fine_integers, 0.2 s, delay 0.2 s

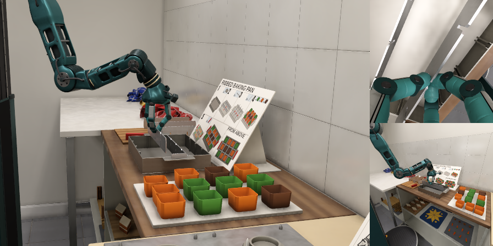R 484 -122 112, -2 1 -100, -98 -20 2, 0, tips 0 -10 151, 5 3 151, -5 3 151. Base. Camera 498 -1560 424, 6 98 -20, 100 -6 2
48408,-12229,11234,24232,-19836,-358,0,0,-951,15120,478,276,15113,-514,297,15095,0,0,0

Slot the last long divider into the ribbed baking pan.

48453,-12098,8297,24087,-19895,-430,2783,0,1416,13648,-2206,-1315,12728,2171,-1295,12711,0,0,0
